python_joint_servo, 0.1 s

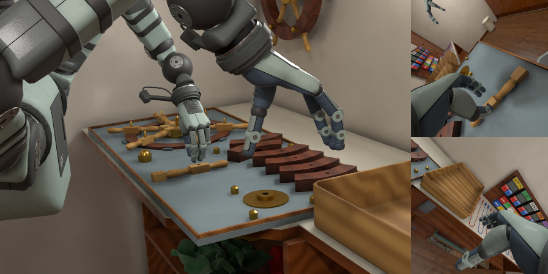R joints 170 65 45 96 83 -19 -68, 442 -412 240, 0 1 -100, 100 7 0, 81, tips 13 -10 103, 18 89 104, 3 90 105, -11 90 102. L joints 147 -10 -35 127 -68 -20 -72, 384 173 57, 0 0 -100, -26 97 0, 27, tips 12 -19 104, 20 -59 105, 5 -59 105, -8 -33 56. Torso joints 628. Base. Camera 267 -1051 438, 11 96 -27, 99 -14 -7
right.servo_j([2.976, 1.137, 0.792, 1.668, 1.452, -0.325, -1.188])
right.gripper.move(0.081)
right.move_thumb(0.013, -0.010, 0.103)
right.move_index(0.018, 0.089, 0.104)
right.move_middle(0.003, 0.090, 0.105)
right.move_ring(-0.011, 0.090, 0.102)
left.servo_j([2.572, -0.167, -0.618, 2.217, -1.191, -0.350, -1.260])
left.gripper.move(0.027)
left.move_thumb(0.012, -0.019, 0.104)
left.move_index(0.020, -0.059, 0.105)
left.move_middle(0.005, -0.059, 0.105)
left.move_ring(-0.008, -0.033, 0.056)
torso.move(0.628)
base.move(0.000, 0.000, 0.000)

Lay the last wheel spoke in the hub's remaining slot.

right.servo_j([2.977, 1.139, 0.792, 1.669, 1.453, -0.324, -1.189])
left.servo_j([2.553, -0.161, -0.612, 2.220, -1.187, -0.332, -1.280])
left.move_thumb(0.012, -0.020, 0.104)
left.move_ring(-0.008, -0.033, 0.055)
